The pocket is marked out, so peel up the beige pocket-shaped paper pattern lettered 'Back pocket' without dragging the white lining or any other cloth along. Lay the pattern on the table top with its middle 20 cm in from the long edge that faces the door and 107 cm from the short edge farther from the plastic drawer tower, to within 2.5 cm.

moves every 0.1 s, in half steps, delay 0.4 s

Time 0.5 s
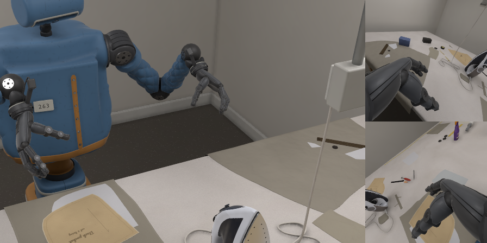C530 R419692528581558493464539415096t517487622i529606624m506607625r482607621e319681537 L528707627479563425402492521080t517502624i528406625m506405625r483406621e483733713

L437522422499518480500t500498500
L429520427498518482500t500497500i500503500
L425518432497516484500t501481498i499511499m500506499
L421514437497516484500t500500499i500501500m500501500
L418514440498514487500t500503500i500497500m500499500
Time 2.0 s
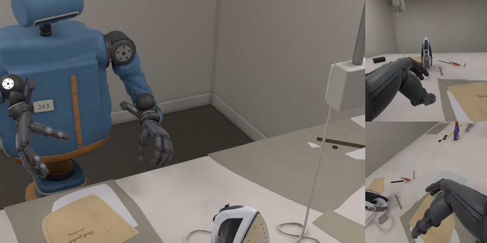C530 R419692528581558493464539415096t517487622i529606624m506607625r482607621e319681537 L477725570479572434429535562051t517487624i527419625m506419624r484418621e476748680

L463504478498506495500e491502478
L481502489499504497500e501498485
hold
L499498502500500500500
hold
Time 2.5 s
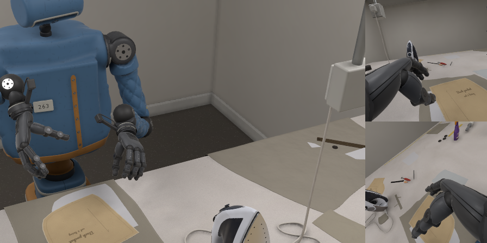C530 R418693528581558493464539415096t517487622i529606624m506607625r482607621e319681537 L459729557479574436440542568051t517487624i527419625m506419624r484418621e467751667

hold
hold
hold
L501496504
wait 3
L499504497507498498500
L496512492514498497500
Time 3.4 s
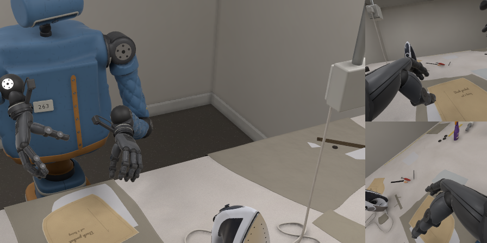C530 R418693528581558493464539415096t517487622i529606624m506607625r482607621e319681537 L457729556479574436441542569051t517487624i527419625m506419624r484418621e467751666

L492518486521498495500e513490454
L490524481528496493500e526482439
L491528478531494490500e529476432
L491528478531494490500e525472431
L490528479532494493500e521470431
L490530479532496493500e517468432
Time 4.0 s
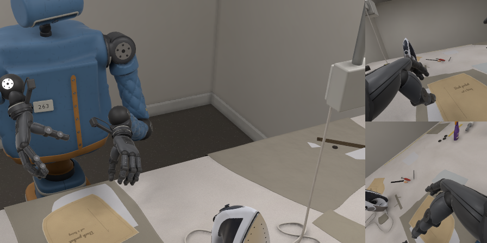C530 R418693528581558493464539415096t517487622i529606624m506607625r482607621e319681537 L457732555482581444441537572051t517487624i527419625m506419624r484418621e467750660

L491530478533496491500e514466433
L491530478531494490500e507464434
L491530478531494492500e494468440
L492530480528496493500
L492530486521498495500
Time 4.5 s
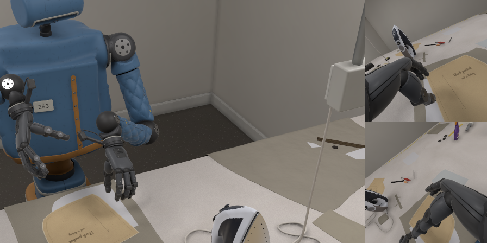C530 R418693528581558493464539415096t517487622i529606624m506607625r482607621e319681537 L454742549491595470439518577052t517487624i527419625m506419624r484418621e474743642

L494530493514498497500
L499526497
L500518500
L501510503500500500500
hold
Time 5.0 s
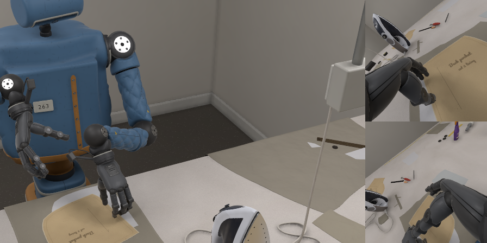C530 R418693528581558493464539415096t517487622i529606624m506607625r482607621e319681537 L452751544499600497436502577052t517487624i527419625m506419624r484418621e472736628

hold
L501504503
L502500505i500499500
L516500510
L528500517t499500500
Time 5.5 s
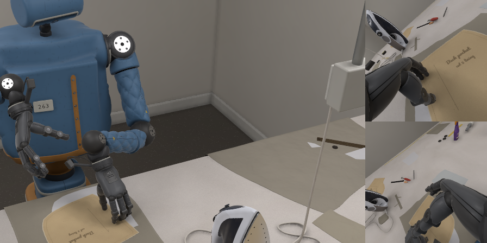C530 R418692528581558493464539415096t517487622i529606624m506607625r482607621e319681537 L452755543500600500436500577052t517487624i527420625m506419624r484418621e470736628

L534500519
L530500517i500499500
L519500511t499501500m500499501
hold
hold
hold
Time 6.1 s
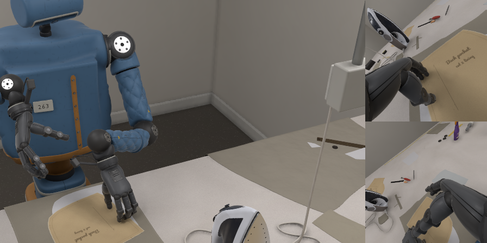C530 R418693528581558493464539415096t517487622i529606624m506607625r482607621e319681537 L457755545500600500436500577052t517487624i527419625m506419624r484418621e473737630

hold
L502502505
L516502510
L530502517t500501499
L542502524
L552502527e536498530
L555502529e540496532
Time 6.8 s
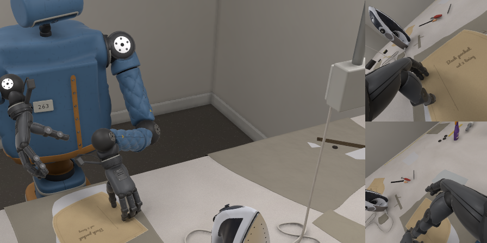C530 R418692528581558493464539415096t517487622i529606624m506607625r482607621e319681537 L459755546500600500436500577052t517487624i527419625m506419625r484418621e475737632

L557502530t500500501
L555502529t500499501
L552502527m500498500
L545502523
L534502519
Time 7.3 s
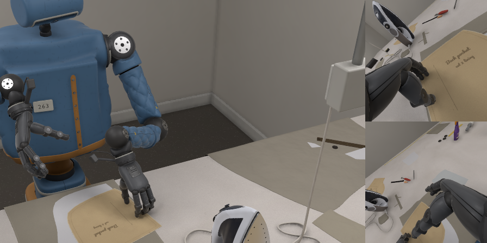C530 R418692528581558493464539415096t517487622i529606624m506607625r482607621e319681537 L470755552500600500436501577053t517488623i527419625m506419625r484418621e483737638

L519502511
L506502507
hold
hold
Lt500495500i500505500m500504500r500505500
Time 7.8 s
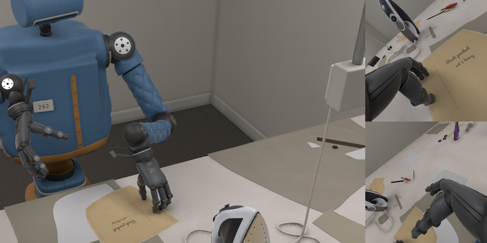C530 R418692528581558493464539415096t517487622i529606624m506607625r482607621e319681537 L482755557500600500436500577052t517487624i527419625m506419625r484418621e489736646

L502506505m500505500
Li500505500r500505500
L501506504i500505500m500505500r500505500
Li500505500m500505500r500505500
Lt499495500i500505500m500505500r500505500
Li500505500m500505500r500505500
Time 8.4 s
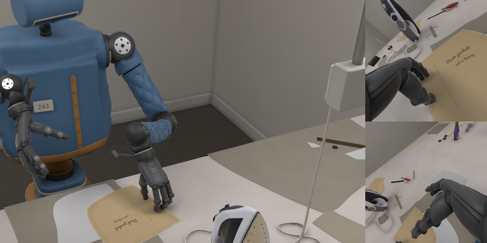C530 R418692528581558493464539415096t517487622i529606624m506607625r482607621e319681537 L483755557500600500436500577048t518487624i526423625m506421625r485423621e490736646

L501506504i499505500m500505500r500505500
Lt500494500i499506500m500505500r500505500
Lt500494500i499507500m500505500r500505500
Lt500493500i499507500m500506500r500505500
Lt500492499i499508499m500506499r500505500
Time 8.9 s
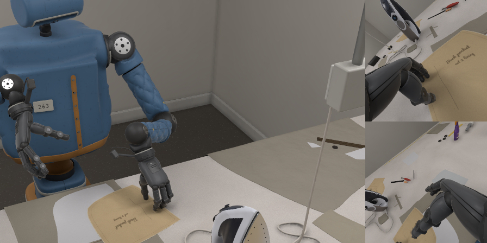C530 R418693528581558493464539415096t517487622i529606624m506607625r482607621e319681537 L483755557500600500436500577042t517486624i526426625m506428625r485430621e490736646

Lt500492499i499509499m500506499r500505500
Lt500492499i499506499m500506499r500505500
Li500503499m500505500r500505500
Lt500495500m500505500r500506500
Lm500505500r501506500
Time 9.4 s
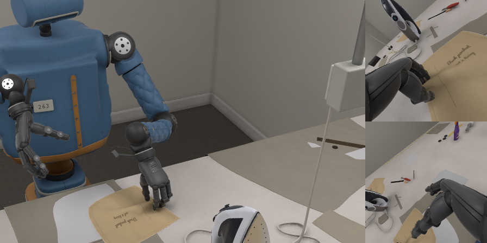C530 R418693528581558493464539415096t517487622i529606624m506607625r482607621e319681537 L483755557500600499436501577030t517480624i525432625m506435625r486438621e490736646

Lt500495500m500499500r501506500
Lt500494500m500499500r501506500
Lt500494500
Lt501490498i500505499m500504499r499494499
L501504503t502480493i499511497m500508497r499494499
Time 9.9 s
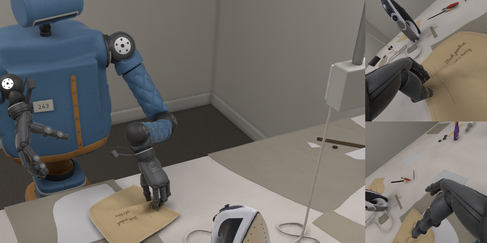C530 R418692528581558493464539415096t517487622i529606624m506607625r482607621e319681537 L483755557500600499436501577019t517473624i525436624m506440625r487447621e490736647

L501494503t503472489i499514495m500510496
L499476502t502479491i499511496
L499456504t502485494m500506498
L499444504r500501500
L501432503t502486494i499509497
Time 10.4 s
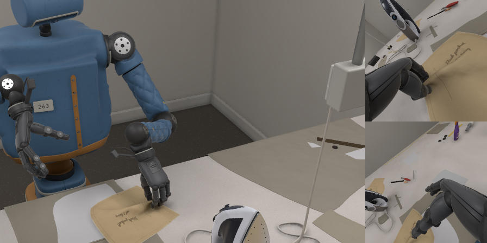C530 R418693528581558493464539415096t517487622i529606624m506607625r482607621e319681537 L483755558500600500436500577002t518461621i525441623m506443623r487445621e490736646

L505426504t502485494i499510497m500506498r500502500
L516428508
L527434514i499511496m500506498e527470484
L529452515t502484493m500506498r500501500
L525470513r500501500
